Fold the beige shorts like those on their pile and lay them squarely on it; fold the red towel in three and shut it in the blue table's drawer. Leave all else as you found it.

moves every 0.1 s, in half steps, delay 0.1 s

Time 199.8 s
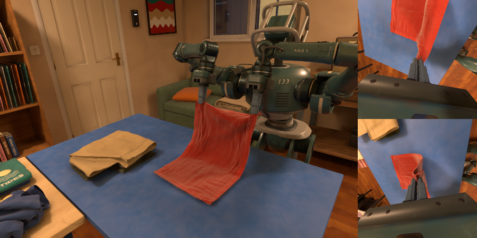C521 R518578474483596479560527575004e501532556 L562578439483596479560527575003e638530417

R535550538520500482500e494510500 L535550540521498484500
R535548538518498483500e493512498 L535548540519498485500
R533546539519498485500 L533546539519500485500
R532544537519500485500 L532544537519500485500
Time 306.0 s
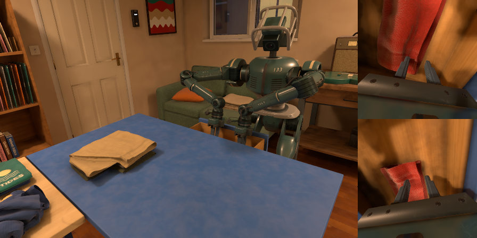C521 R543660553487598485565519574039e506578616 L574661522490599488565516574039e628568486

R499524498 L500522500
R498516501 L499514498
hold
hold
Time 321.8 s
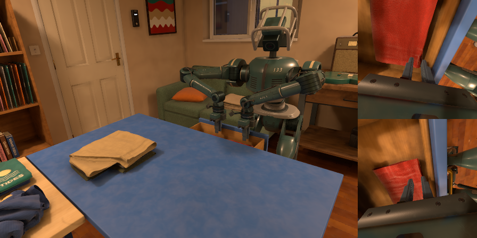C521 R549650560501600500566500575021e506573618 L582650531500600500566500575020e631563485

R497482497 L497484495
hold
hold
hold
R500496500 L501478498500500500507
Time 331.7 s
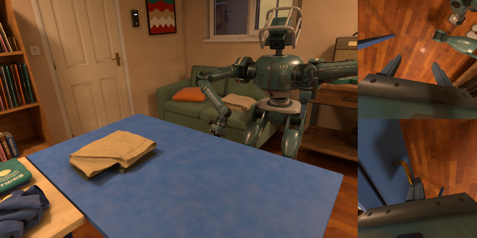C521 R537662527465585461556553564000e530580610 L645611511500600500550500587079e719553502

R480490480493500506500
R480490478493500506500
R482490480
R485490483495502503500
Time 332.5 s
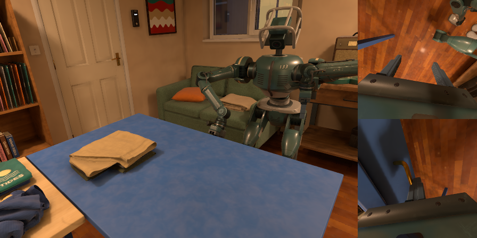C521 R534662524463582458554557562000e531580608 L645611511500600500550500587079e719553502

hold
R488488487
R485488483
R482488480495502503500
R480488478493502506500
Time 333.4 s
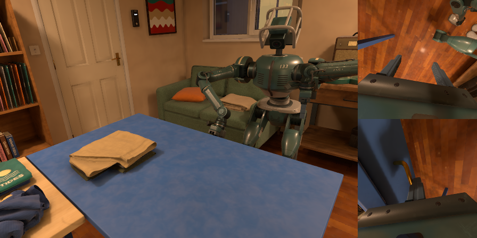C521 R534662524462582457554557562000e531580608 L645611512500600500550500587079e719553502

R488488487497502503500
R498488499498502501500
R511488512499500498500
R523488525503500497500
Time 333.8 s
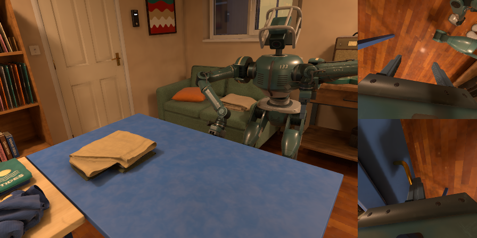C521 R534662524462582458554557562000e531580608 L645611511501600500549500587079e719553501

R532492537507500494500
R533494541510500491500
R533486545512500489500
R533478545513500488512
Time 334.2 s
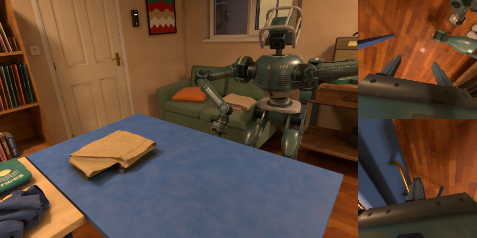C521 R540659531466586461557552564000e529578612 L645611511500600500549500587079e719553501

R532472541513500488500
R529468540513500488526
R524464537512500489500
R522462536512500491522e495468520
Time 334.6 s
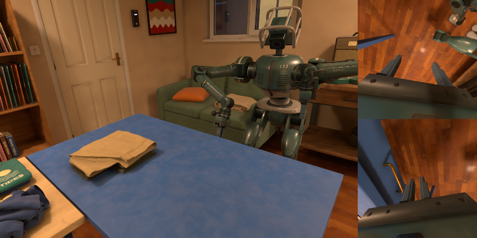C521 R547653540474591470560540569018e527573617 L645611511501600500549500587079e719553501

R517458535512500491500e498466515
R515456533512500491520
R512454530510502491500
R510454529510500491521
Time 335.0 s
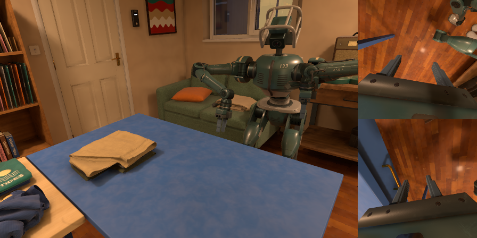C521 R551644548480595477563530572049e526566621 L645611511500600500550500587079e719552501

R504450524510500491500
R504454522508500492516
R501458518507500494500
R500464515507500494500
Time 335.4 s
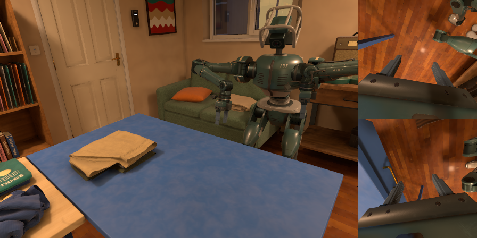C521 R552634553486598484565521573079e526562626 L645611511501600500550500587079e719552501

R500480506
R499494502
hold
hold
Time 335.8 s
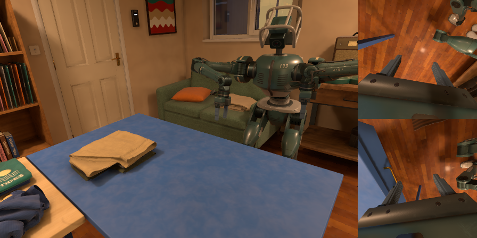C521 R552629555489598487565517574080e526560628 L645611511501600500549500587079e719552501

hold
hold
hold
hold
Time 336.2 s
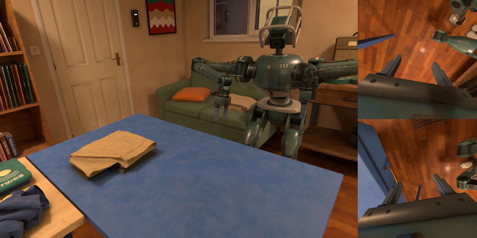C521 R552629555489598487565517574080e526560628 L645611511500600500549500587079e719552501

hold
hold
hold
hold
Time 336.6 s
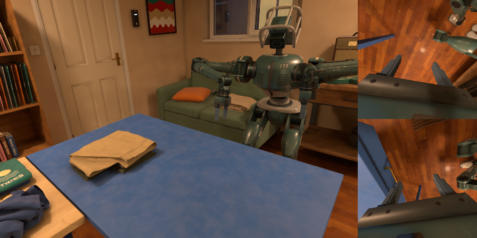C521 R552629555489598487565517574080e526560628 L645611511500600500549500587079e719552501

done
